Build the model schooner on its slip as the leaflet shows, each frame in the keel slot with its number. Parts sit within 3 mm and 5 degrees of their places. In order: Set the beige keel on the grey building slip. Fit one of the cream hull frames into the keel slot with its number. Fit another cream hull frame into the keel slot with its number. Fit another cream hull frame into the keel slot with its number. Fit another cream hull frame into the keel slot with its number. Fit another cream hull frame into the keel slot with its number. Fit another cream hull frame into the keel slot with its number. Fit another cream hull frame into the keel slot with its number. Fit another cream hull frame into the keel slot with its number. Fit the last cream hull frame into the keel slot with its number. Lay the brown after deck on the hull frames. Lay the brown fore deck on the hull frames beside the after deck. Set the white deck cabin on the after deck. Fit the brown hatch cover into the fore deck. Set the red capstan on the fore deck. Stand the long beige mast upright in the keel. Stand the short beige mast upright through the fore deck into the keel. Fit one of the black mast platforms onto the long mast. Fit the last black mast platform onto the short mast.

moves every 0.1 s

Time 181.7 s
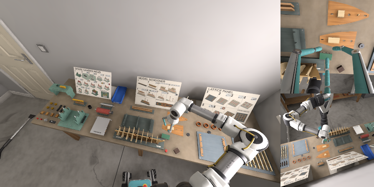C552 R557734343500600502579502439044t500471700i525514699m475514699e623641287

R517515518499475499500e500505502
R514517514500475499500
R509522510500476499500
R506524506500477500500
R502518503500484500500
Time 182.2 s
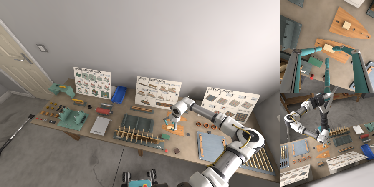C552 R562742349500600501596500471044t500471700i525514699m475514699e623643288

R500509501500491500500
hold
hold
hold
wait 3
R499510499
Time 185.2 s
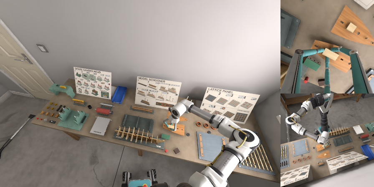C552 R562745350500600501598501478029t500481698i518510699m480511699e623649289

R477443495e494478502
R461451493
R445466491
R437478489499500499500
R433486489
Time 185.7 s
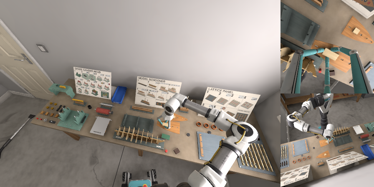C552 R544729346500600501598500478029t500481698i518510699m480511699e616639295

R431489488i484495495m516495495e459486536
R431490488500500499500
R431490487
R431491487
R431490488e449491529
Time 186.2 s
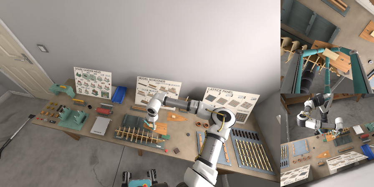C552 R515726342502600500598498478029t500481698i518511699m480511699e597634310

R431490488500500500500e447488526
R431489488t500505499i485496495m516495495
R432489489
R432490488500500500500
R432491488i483495495
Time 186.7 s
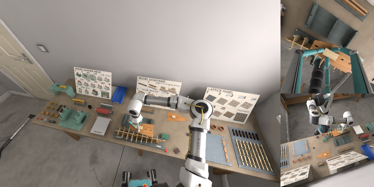C552 R487722338502600500598498478029t500481698i518511699m481512699e573630321

R431491488500500499500
R432493488e438498509
R435497489e440498505
R450510491e455505504
R468521494
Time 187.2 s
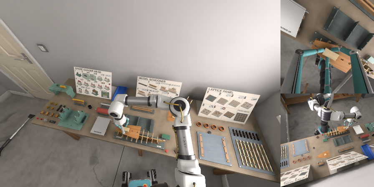C552 R463722333504600500598496478029t500481698i518511699m481512699e548629324

R484521496
hold
hold
Rt500504499i483496495m516496495
R499499499500499500500
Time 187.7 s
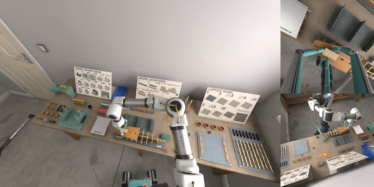C552 R460726333503600500598497478029t500481698i518511699m481512699e544632325

hold
R499499499
hold
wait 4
R498501499500500498500t500503500m517496495
R497502499500500497500
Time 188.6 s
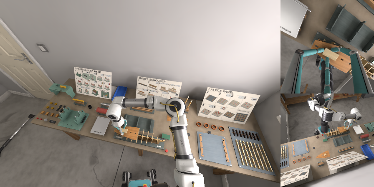C552 R460726333504600500598496479029t500481699i518511699m481512699e543632325

R496505499
R497508499500500498500i483496495
R499509499
R500508499
hold
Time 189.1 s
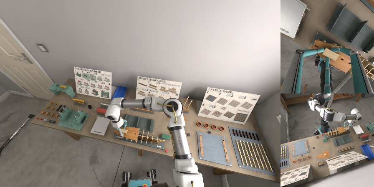C552 R459730333506600500598494479029t500481699i518511699m481512699e541633325

hold
hold
R500499499
R500498499
R499496499
R499496499
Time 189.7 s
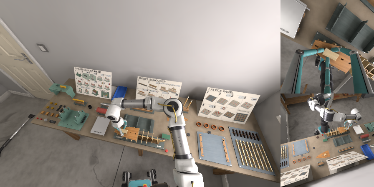C552 R460729333506600500598494479029t500481699i518511699m481512699e541633325

R499496499t500503499
hold
hold
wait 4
R499500498
R499501498500501500500
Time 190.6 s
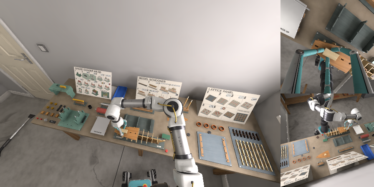C552 R460729333506600500598494479029t500481699i518511699m481512699e541633325

R499502498
R499503499
R498502499
hold
R499501499
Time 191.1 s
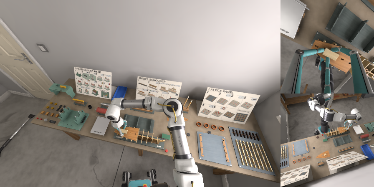C552 R459730333506600500597494478029t500481699i518511699m481513699e540634325

R501500499
R500500499
hold
hold
R499500499500500501500
R500500499501500502500
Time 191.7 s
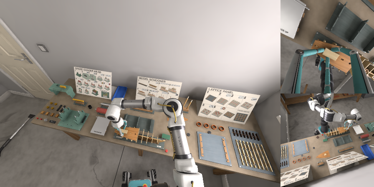C552 R459730333506600500597494478029t500481699i518511699m481513699e541634325

R500499499501499502500
R500499499501498502500
R499499499500499501500
R499500499500501500500
R499500498500503500500
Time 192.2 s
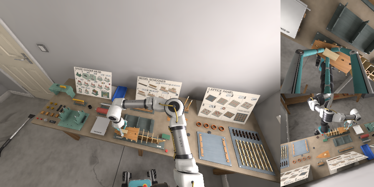C552 R459730333503600500598497479029t500481699i518511699m481512699e542634326

R499500497500503500500
R499501498500501501500
R500502499500499501500
hold
hold
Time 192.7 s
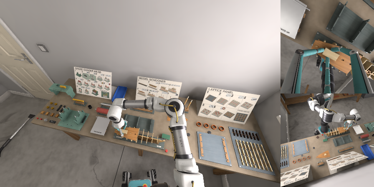C552 R459730333503600500597498478029t500481699i518511699m481512699e543634326

hold
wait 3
R499501499500500499500
R499500499
R498498499501500498500
hold
